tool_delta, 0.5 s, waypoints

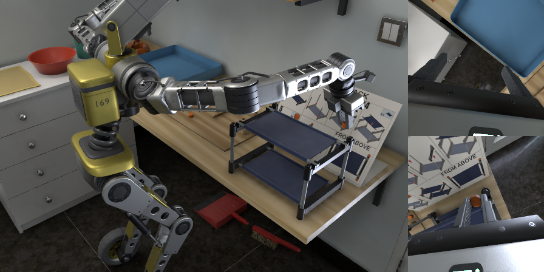R 422 611 1001, 30 94 16, 46 0 -89, 21. L -327 597 1863, 4 96 29, 90 10 -43, 110. Base. Camera 859, -1 55 84, 100 1 0

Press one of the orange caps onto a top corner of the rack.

R505523512499501503479 L500500500 B500500500
